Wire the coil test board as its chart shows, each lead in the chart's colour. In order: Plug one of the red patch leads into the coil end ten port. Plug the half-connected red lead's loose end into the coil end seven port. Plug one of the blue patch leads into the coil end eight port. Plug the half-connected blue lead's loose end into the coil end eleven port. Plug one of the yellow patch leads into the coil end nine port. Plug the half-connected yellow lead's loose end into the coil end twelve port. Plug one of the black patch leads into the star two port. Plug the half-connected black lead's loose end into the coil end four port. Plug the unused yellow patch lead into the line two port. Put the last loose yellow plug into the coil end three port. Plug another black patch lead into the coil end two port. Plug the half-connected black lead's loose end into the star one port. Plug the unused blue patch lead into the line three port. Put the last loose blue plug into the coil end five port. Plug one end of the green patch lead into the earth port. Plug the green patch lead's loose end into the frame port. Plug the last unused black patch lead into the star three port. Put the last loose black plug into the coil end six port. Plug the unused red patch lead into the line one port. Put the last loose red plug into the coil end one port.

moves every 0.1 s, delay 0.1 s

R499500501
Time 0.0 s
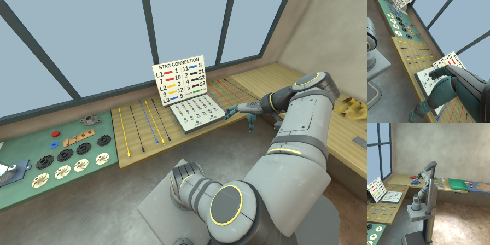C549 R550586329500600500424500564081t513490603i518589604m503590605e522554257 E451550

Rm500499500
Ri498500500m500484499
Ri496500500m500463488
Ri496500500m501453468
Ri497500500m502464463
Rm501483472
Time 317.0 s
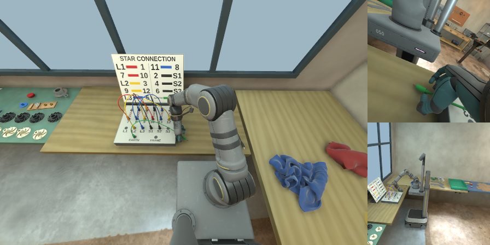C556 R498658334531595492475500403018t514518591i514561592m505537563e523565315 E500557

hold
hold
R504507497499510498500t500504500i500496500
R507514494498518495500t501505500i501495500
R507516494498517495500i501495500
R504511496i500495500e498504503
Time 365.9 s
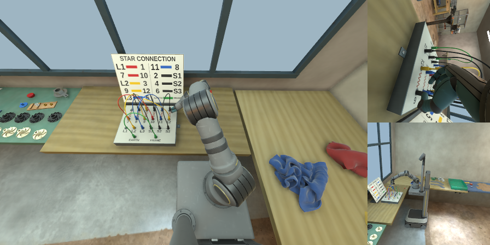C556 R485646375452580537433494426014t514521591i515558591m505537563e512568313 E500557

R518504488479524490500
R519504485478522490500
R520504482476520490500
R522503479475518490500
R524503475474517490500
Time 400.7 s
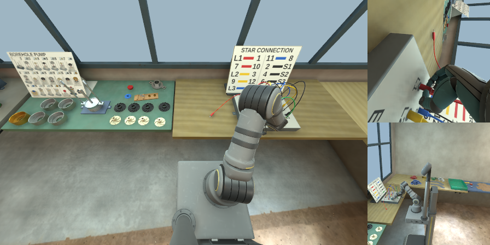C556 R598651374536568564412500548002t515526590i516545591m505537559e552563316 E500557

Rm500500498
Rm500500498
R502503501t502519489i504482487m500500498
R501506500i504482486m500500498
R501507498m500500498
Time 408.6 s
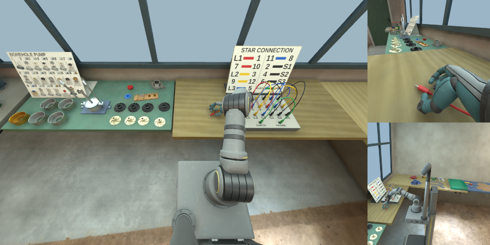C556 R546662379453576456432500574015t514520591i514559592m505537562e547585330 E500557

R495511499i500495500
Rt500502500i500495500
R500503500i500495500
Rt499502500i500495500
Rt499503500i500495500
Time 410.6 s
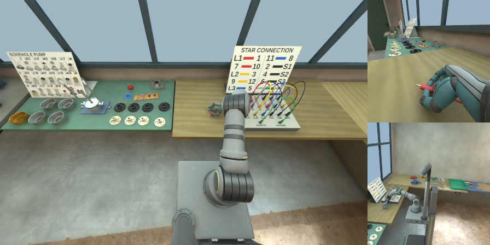C556 R544662378449573455434500575002t515528590i515547592m505538555e548586330 E500557

Rm500500498
Rt501504498i501495497
hold
hold
hold
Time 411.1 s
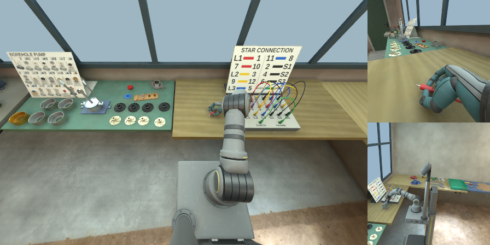C556 R544662378449573455434500575003t515527590i516547592m505538553e548586330 E500557

R501500499
hold
hold
hold
R499497504502501499500
R498495508505503498500t501505498i501494497
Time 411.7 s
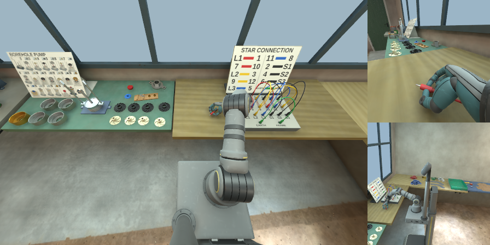C556 R544662378449573455434500575003t515527590i516547592m505538553e548586330 E500557

R498490516510508495500t501507498i501493497
R498486522514512492500i501493496
R500483527518517487500e480469487
R504482530520520483500e476466483
R510482529520522480500
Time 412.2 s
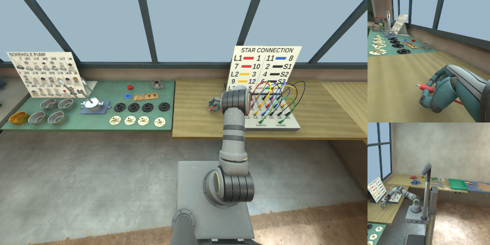C556 R544658387452585477446492584002t515527590i515547592m505538553e544579328 E500557

R516484527519523477500
R522487523516524475500t502508497i502492496
R527489521512525473500t502509496i502491494
R533490518509526472500t502511495i502489493
R537491516507525471500t502512495i501488492
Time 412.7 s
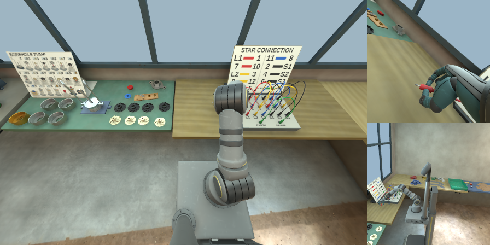C556 R553652400484598513474484595002t515527590i517547592m505538553e534566319 E500557

R541490515504525471500t502513494i501487491
R544490514501523471500
R542489512499521473500
R539490510498518476500e492508506
R535492508497515480500e482519511
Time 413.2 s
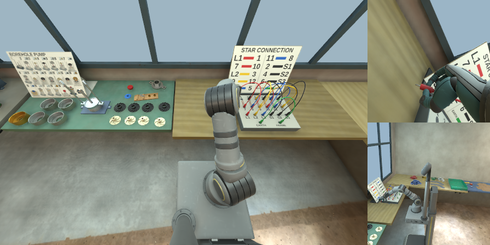C556 R572648405530594514501485599002t515528590i516546592m505538553e527564316 E500557

R533493507496513483500e464538517
R531494505495513485500e455554519
R532494502493515484500e458569520
R536497499490517483500e472579520
R535501496488517484500e490573519
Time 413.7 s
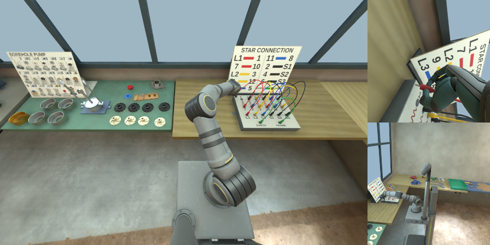C556 R588645407554584498519490598002t515528590i516546592m505538553e514581323 E500557

R531504495488516487500e505561516
R523506494491512491500
R516506495494508495500t503510495i502489493m500500499
R508504496497505497500t503506498i501493496
hold
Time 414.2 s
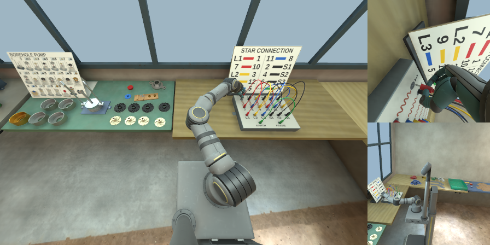C556 R599647405564572476536499593002t515528590i515546592m505538553e513605329 E500557

Rt501506498
R501500500
R501500500
hold
hold
R502500500
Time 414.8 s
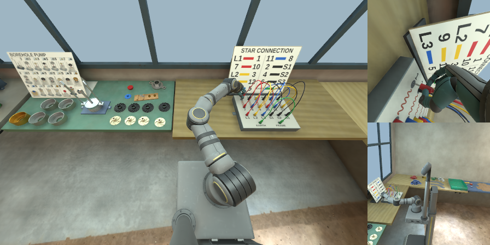C556 R599647404565572474538500593002t516527591i516547592m505538552e514607329 E500557

R504501501
R504502501
R503503501
R502504500
R501504500
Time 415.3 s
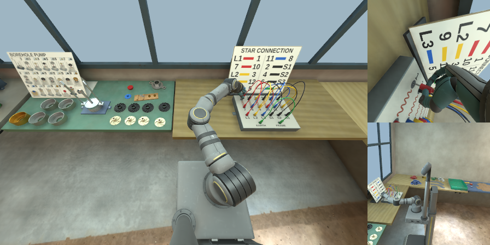C556 R600648405565572474538500593002t516527591i516547592m505538552e515607330 E500557

R500504500
R500503500
R498503501
R497502501
R497501501
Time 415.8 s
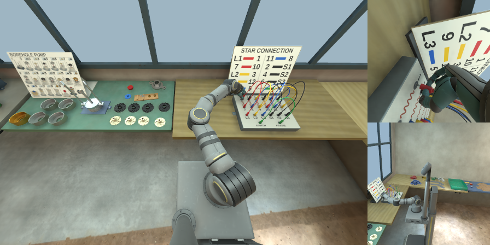C556 R600650405565572474537500593002t516527591i516547592m505538552e515608330 E500557

R498501501t502507498i501492495
Rt502508497i501491494
Rt502510496i501489493
Rt502511495i501488492
Rt503514493i503486489m500500501
